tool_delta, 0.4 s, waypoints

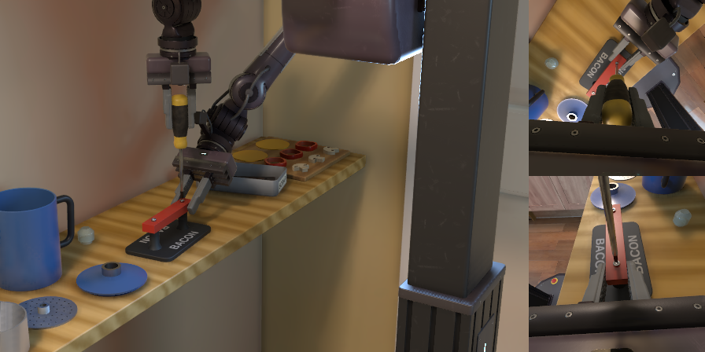R -145 598 1520, -35 55 -76, -90 0 43, 25. L -149 433 1513, 0 100 0, 99 0 15, 28. Base. Camera 1500, 0 33 94, 100 -1 0

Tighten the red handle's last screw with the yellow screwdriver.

R499501500499498499476 L500502500500500397472 B500500500
